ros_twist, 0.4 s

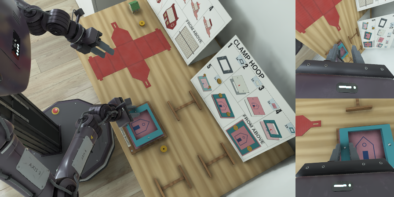R 407 -74 45, 61 20 -77, 31 -95 0, 24. L 330 102 248, 63 -19 -76, 72 -23 65, 39. Base. Camera 381 -424 1134, 8 34 -94, 99 -16 2

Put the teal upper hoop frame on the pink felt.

right_twist: {linear: {x: 0.000, y: 0.001, z: -0.019}, angular: {x: 0.00, y: 0.00, z: 0.00}}
right_gripper: {position: 0.000}
left_twist: {linear: {x: 0.000, y: 0.000, z: 0.000}, angular: {x: 0.00, y: 0.00, z: 0.00}}
left_gripper: {position: 0.039}
cmd_vel: {linear: {x: 0.000, y: 0.000}, angular: {z: 0.000}}
